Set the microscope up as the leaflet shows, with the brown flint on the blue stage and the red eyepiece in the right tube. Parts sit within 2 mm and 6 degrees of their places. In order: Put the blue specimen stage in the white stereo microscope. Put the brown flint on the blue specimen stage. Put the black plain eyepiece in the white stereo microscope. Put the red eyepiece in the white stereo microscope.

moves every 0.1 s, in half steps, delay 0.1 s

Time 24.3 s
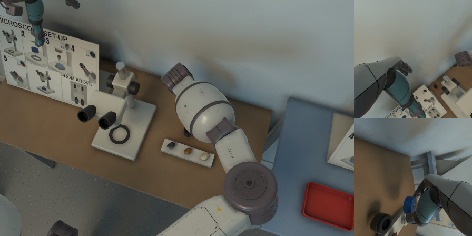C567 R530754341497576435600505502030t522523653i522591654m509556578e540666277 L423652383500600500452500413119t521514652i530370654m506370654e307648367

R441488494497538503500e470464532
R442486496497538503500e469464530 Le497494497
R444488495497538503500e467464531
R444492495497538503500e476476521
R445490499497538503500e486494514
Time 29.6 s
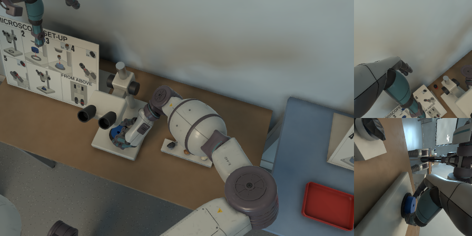C567 R449764346428564527466501406034t523520654i522594655m509556578e544676273 L423652383500600500452500413119t521514652i530370654m506370654e307647367

Rt500496500i500505500m500498508
Rt499498500m500498509
R502498499t499500500m500499509
R513488495t499497500i500504500m500501506
R529478491t500496500i500505500m500501504e510482481
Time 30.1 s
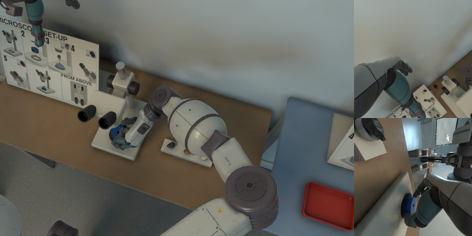C567 R449763346428564527466501406040t522515654i522599654m509553589e544676273 L423652383500600500452500413119t521514652i530370654m506370654e307647367

R549470482m500501502e518476465
R567470475499500498500t500503500i500497500m500500502e522476454
R583478470t500507500i500493500m500500501 Le501504502
R594488470t500511500i500490500
R599496468497498499500t500501500i500499500
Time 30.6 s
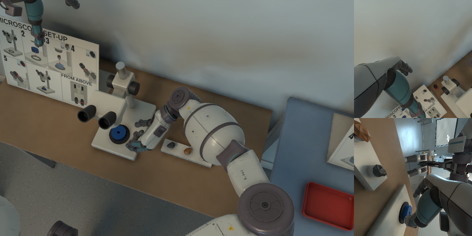C567 R466757340429565527465501406039t522517654i522598655m509554593e550670262 L423652383500600500452500413119t521514652i530370654m506370654e307647367

R601494472t500504499i500495499m500500499e520492449
R600492470t500499500i500499500m499500500e517490452
R597490469498500496500t500504500i500496500m500500501e516492450
R598492471t500504500i500497501m500500501e514496455
R597496473t500502500i500499500e511498463
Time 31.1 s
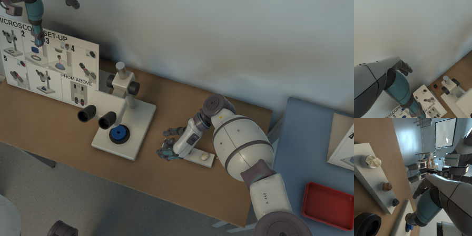C567 R496754330430566527465501406030t522523653i522593655m508554593e557669244 L423652383500600500452500413119t521514652i530370654m506370654e307648367

R589504481497500499500t500508499i501492499m500500497e507504475
R575510489t500501500i500498500m500501500e504504488
R556512494t500502500i500498500m500500501e502510499
R538510502499498498500t500498500i500502500
R519508503i500501500
